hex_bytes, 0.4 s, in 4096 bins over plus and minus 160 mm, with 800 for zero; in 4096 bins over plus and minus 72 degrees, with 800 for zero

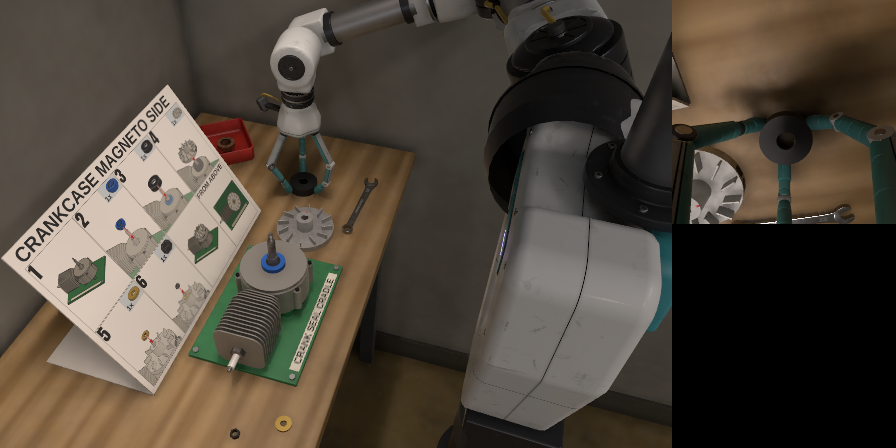R -67 802 912, 0 100 1, 86 -1 52, 51, tips 0 -30 199, 28 17 200, -29 17 199. Base. Camera 815, 0 71 70, 100 0 0

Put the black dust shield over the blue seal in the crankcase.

80C800673800800800CA9800800800800800800800800800800800800
